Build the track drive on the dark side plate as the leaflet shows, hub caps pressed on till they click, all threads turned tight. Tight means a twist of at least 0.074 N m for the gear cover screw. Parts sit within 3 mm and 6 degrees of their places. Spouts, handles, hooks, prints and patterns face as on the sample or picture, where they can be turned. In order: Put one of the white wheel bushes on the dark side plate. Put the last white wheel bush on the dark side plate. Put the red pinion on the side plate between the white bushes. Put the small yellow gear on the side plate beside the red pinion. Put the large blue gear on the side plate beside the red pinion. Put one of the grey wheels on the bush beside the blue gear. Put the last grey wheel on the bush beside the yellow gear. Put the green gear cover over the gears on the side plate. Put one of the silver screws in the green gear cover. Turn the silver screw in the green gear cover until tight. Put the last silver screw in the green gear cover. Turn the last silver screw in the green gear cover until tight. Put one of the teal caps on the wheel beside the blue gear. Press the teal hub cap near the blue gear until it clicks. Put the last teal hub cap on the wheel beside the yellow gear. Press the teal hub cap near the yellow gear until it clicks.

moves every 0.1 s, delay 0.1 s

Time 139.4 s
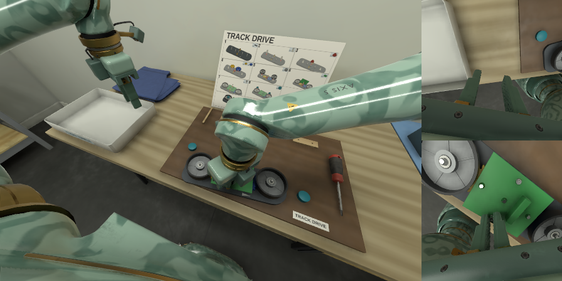C551 R513592288500600501590499543007e580511276 L446559333501600500572499431035e384523300

R500499500500562500500
R500499500500562501500
R500499500500562501500
R500499500500561500500
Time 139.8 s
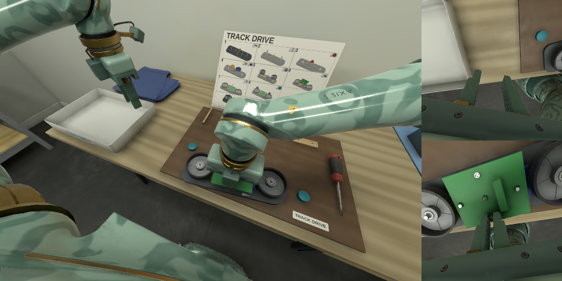C551 R514592289500600501591500458007e581516277 L446560333501600500572499431035e384523300

R500499500500561500500
R500499500501562500500
R500499500501562500500e503514502
R500499500500561500500
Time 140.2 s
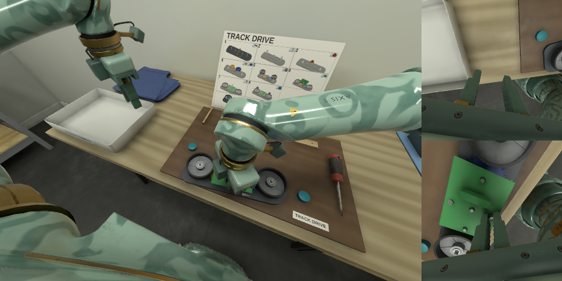C551 R514592289501600501525501403007e582520278 L446560333501600500572499431035e384523300

R500499500500561501500
R500499500501561501500
R500499500501561500500
R500499500500562500500
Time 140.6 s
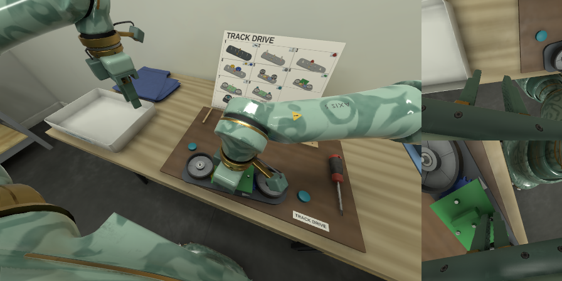C551 R514592288500600501441501419007e584526278 L446559333501600500572499431035e384523300

R500499500500562500500
R500499500500561501500
R500499500500561501500e502520500
R500499500500561500500
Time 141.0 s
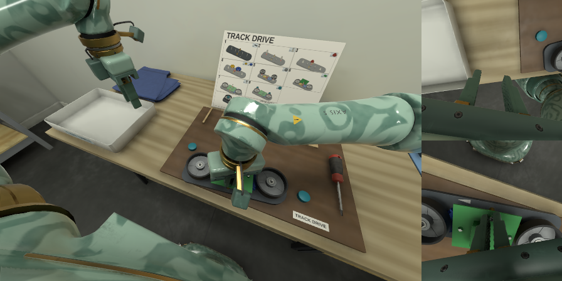C551 R514592288500600501400500494007e585532279 L446559333501600500572499431035e384523300

R500499500500562500500
R500499500500562500500
R500500499500561501500
R500499500500561501500
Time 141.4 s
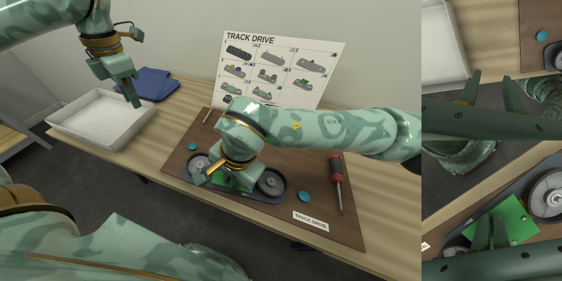C551 R514592289501600501432500574007e585540279 L446559333501600500572499431035e384523300

R500499500500561500500e497522498
R500499500500562500500
R500500499500561500500
R500499499500557501500
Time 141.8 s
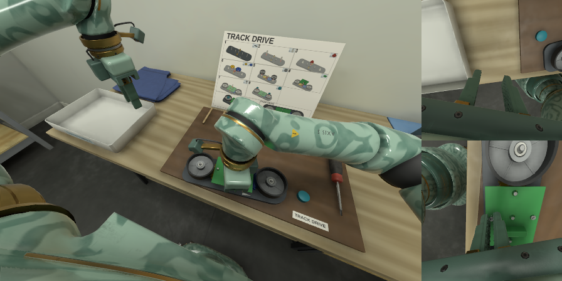C551 R514592289501600501514499599007e584549278 L446560333501600500572499431035e384524300

R499499499500537501500
hold
R499499499500502500500
hold
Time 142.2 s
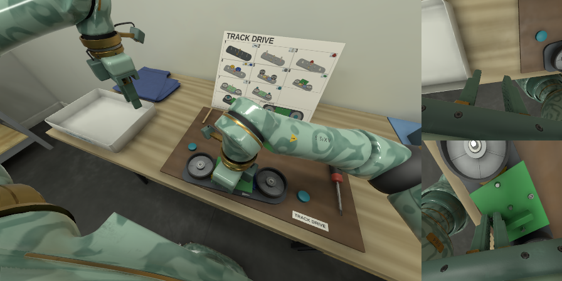C551 R514592289501600501555499584007e583554277 L446560333501600500572499431035e384524300

R499499499500495500510
R499499499500475500505
R499499499500453500500
R500500499500441500500
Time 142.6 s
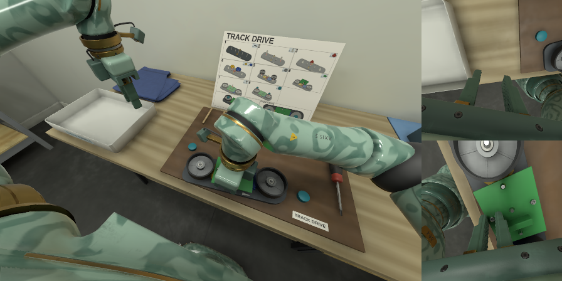C551 R514592289501600501535499594012e583552278 L446560333501600500572499431035e384524300

R500500499500438500500
R500500500500438499500
R500499500500439499500
R500499499500439500500e502483501
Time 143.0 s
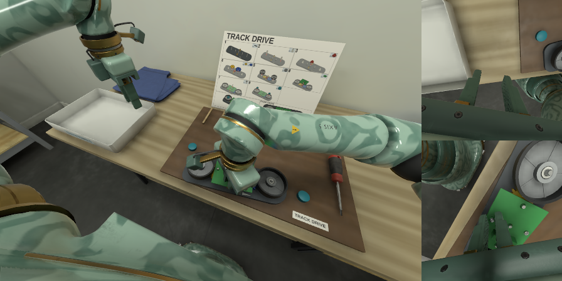C551 R514592289501600501449499586012e584544278 L446560333501600500572499431035e384524300

R501499499500439500500
R501500499500439500500
R500499500500439500500
R499499500500439500500
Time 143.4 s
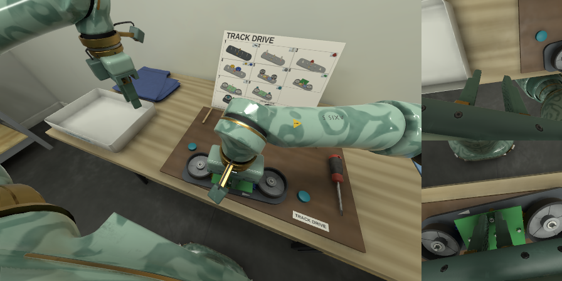C551 R514592288501600501401500516012e585536279 L446560333501600500572499431035e384523300

R500499500500438500500
R500500499500438500500
R500500499500439500500
R500500499500439500500e498488499
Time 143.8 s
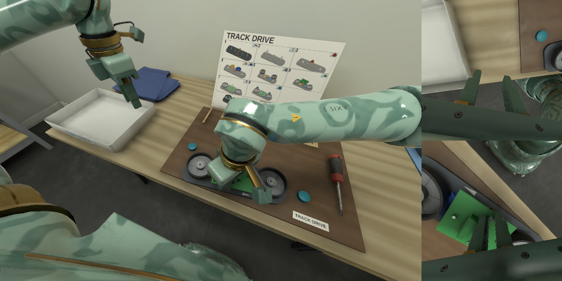C551 R514592288501600501425501434012e584528278 L446560333501600500572499431035e384523300

R500499499500439500500
R500499499500438500500
R500499500500438500500
R500500500500438500500
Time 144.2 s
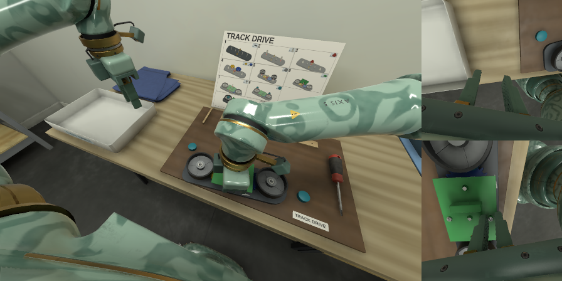C551 R514592288500600501503501400012e583522278 L446560333501600500572499431035e384523300

R500500500500439500500
R500499499500439500500
R500499499500439500500
R500500499500438500500
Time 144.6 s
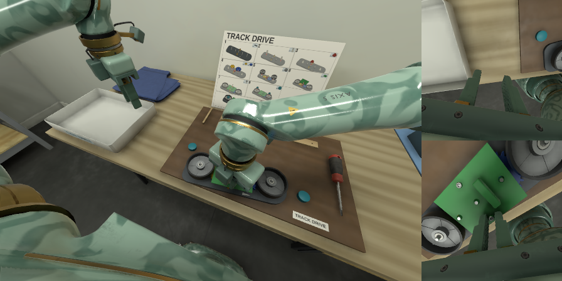C551 R514592288500600501579500439012e582517277 L446560333501600500572499431035e384523300

R500499500501438500500
R500499500500439499500
R500499500500439499500
R500500499500438500500
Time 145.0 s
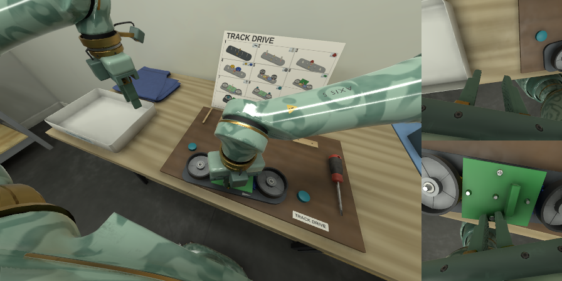C551 R513592289501600501597499522012e580513277 L446560333501600500572499431035e384523300

R501500499500442500500
R500500499500463500500
R500499500
hold
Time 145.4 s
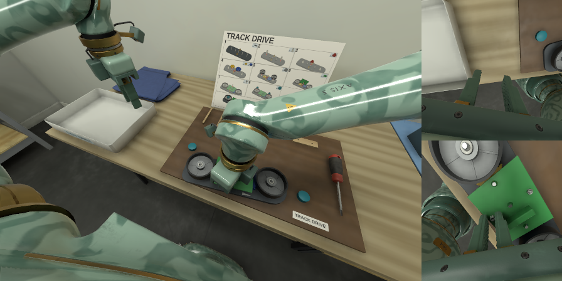C551 R514592288500600501563499578012e579510276 L446560333501600500572499431035e384523300

hold
R500499500500524500488e502505501
R500499501500549500500
R500499501500561500500
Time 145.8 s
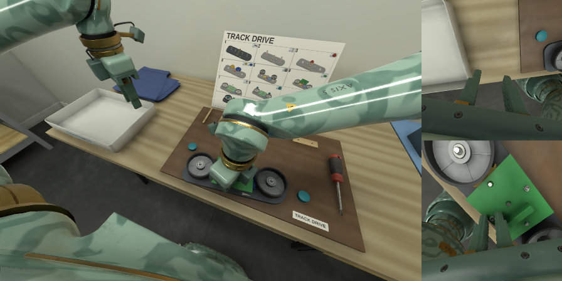C551 R514592289500600501578499562012e579511276 L446560333501600500572499431035e384524300

R501500500500561500500
R500500499500561500500
R500500499500561500500
R500500499500561501500
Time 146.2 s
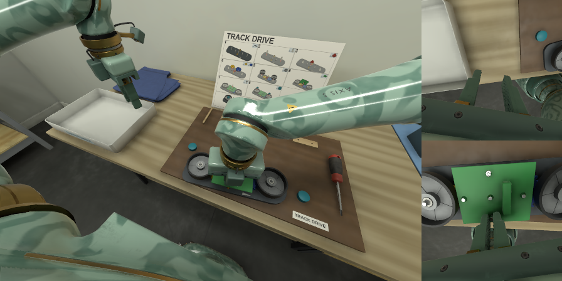C551 R514592289501600501598499479007e581514277 L446560333501600500572499431035e384524300

R500500499500561501500
R500500499500561500500e504513502
R500500499500561500500
R499500500500561500500
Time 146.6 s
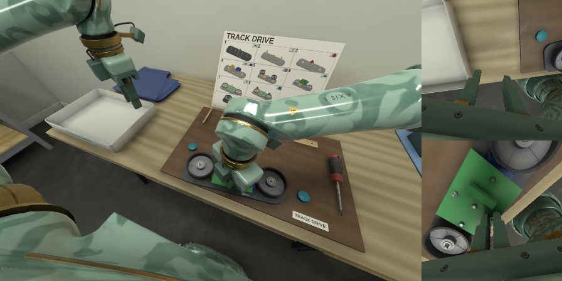C551 R514592289501600501547500412007e582518277 L446560333501600500572499431035e384524300

R499500500500561501500
R499500500501561501500
R499500500501561501500
R499500500500561500500
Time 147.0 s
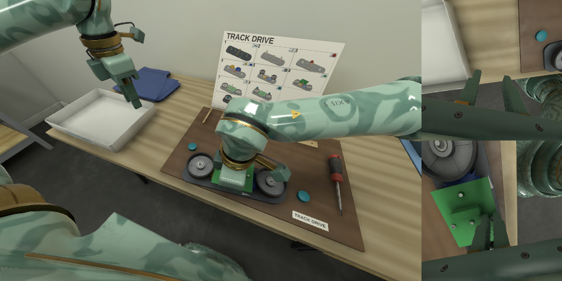C551 R514592289501600501462501408007e584523278 L446560333501600500572499431035e384524300

R499500500500561500500
R499500501500561500500e504519501
R500500501501562501500
R500500501501562501500
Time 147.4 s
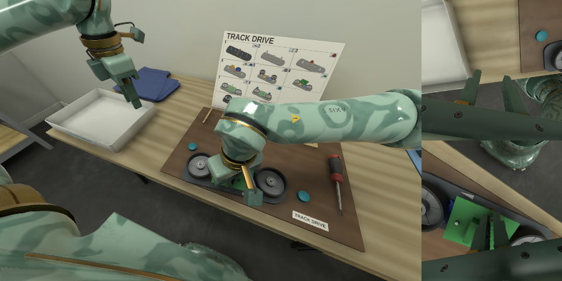C551 R514592289501600501405501470007e584530279 L446560333501600500572499431035e384524300

R500500501500561500500
R500500501500561500500
R500500501500561500500
R500500500501561501500
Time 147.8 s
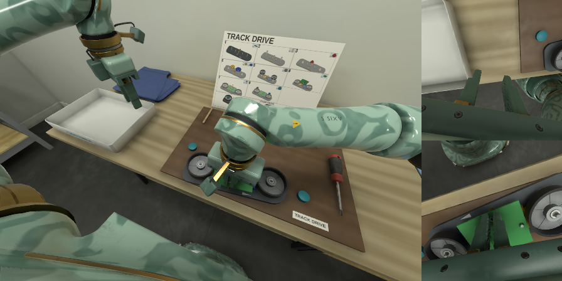C551 R514592289501600501416500555007e585537279 L446560333501600500572499431035e384524300

R500500500501561501500
R500500500500561500500
R500500500499561500500
R500500500500561501500e497524498
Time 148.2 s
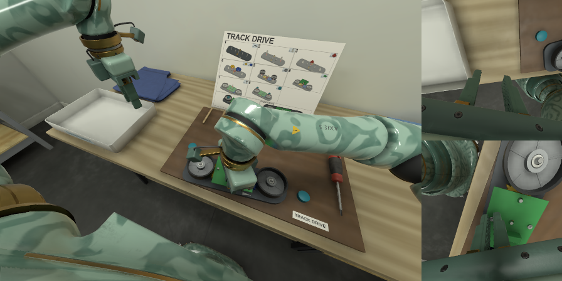C551 R514592289501600501488499599007e585544278 L446560333501600500572499431035e384524300

R500500500500557501500
R500500499500537501500
hold
R500500499500502500500
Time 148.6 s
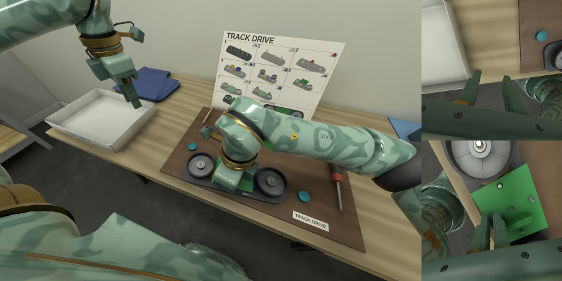C551 R514592289500600501551499586007e583552277 L446560333501600500572499431035e384523300

hold
R500500499500496500510
R500500499500475500505
R500500499500453499500
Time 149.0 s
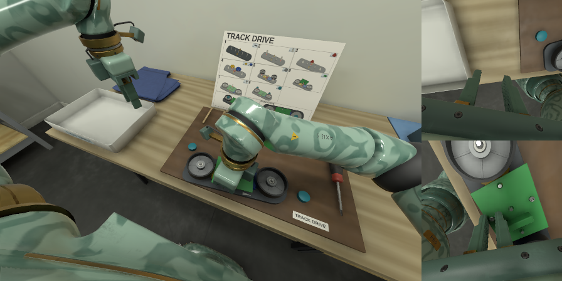C551 R514592289500600501547499588016e584552277 L446560333501600500572499431035e384523300

R500499500500441499500
R500499500500440500500
R500499499500439500500
R500500499500439500500
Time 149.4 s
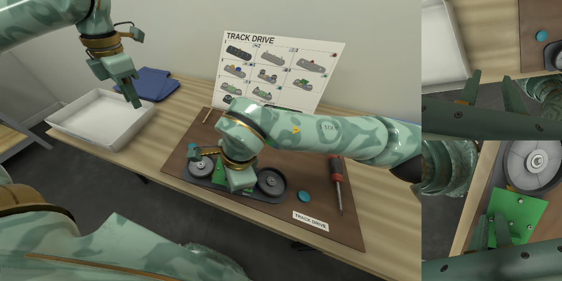C551 R514592289500600501467499594012e585544278 L446560333501600500572499431035e384523300

R500500500500439499500
R500499500500439499500
R500499499500439500500e500484500
R500499499500439500500
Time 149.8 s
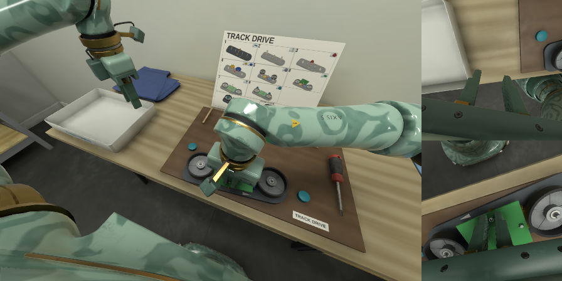C551 R514592289501600501406501535012e585536279 L446560333501600500572499431035e384523300

R500500499500439500500
R500499500500439500500
R500499500500439500500
R500499500500439500500
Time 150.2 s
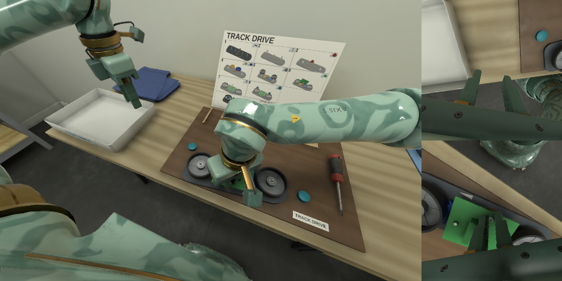C551 R514592289501600501413501450012e584529278 L446560333501600500572499431035e384523300

R500500499500439500500
R500500499500439500500
R500500499500439500500
R500499500500439500500
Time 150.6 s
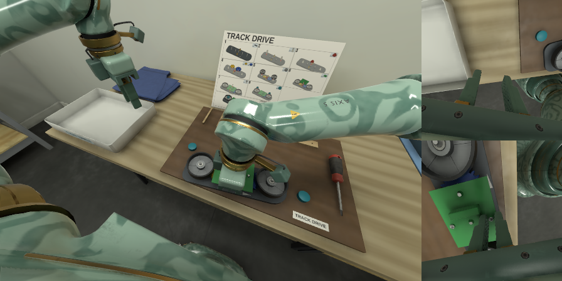C551 R514592289500600501483501401012e583522278 L446560333501600500572499431035e384523300

R500499500500439500500e497492499
R500499500500439500500
R500500499500439500500
R500500499500439500500
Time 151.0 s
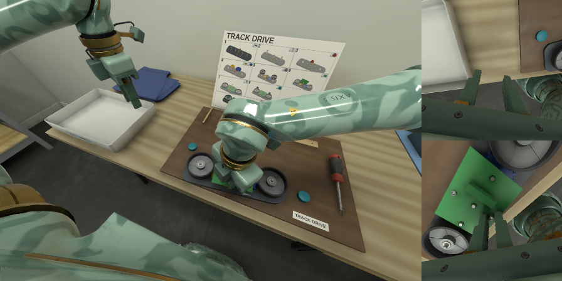C551 R514592289500600501565501424012e582518277 L446560333501600500572499431035e384523300

R500500499500439499500
R500499500500439499500
R500499499500439500500
R500499499500439500500
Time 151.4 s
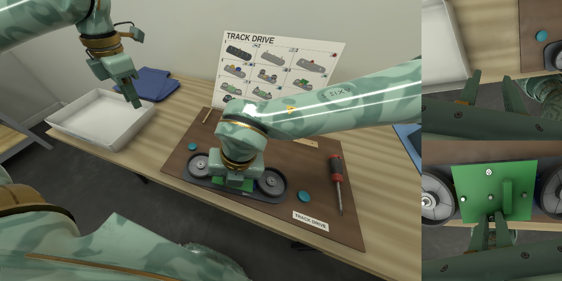C551 R514592289501600501600499501012e580514277 L446560333501600500572499431035e384523300

R500500499500438500500
R500500500500443500500
R500499500500464500500
R500499500500486500500
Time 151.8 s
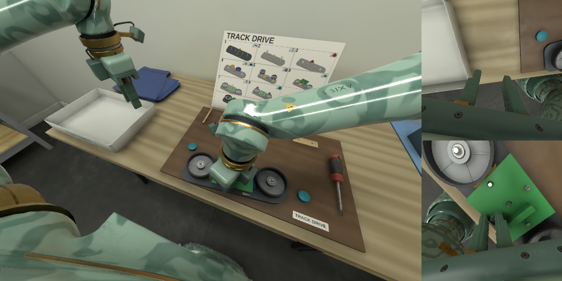C551 R514592289500600501567499574012e579511276 L446560333501600500572499431035e384523300

hold
hold
R501500500500525500495
R501500500500549500500
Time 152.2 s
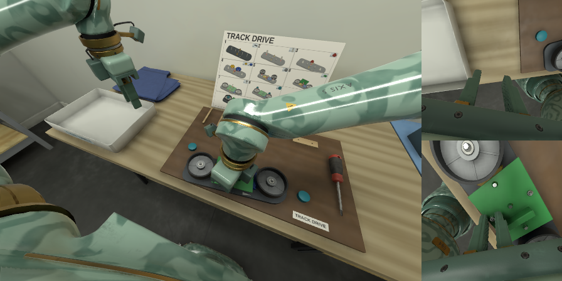C551 R514592289500600501565499576012e579510276 L446560333501600500572499431035e384523300

R500500500500560500500
R500500500500561500500
R500500500500562500497
R500500500500562500505e505511502
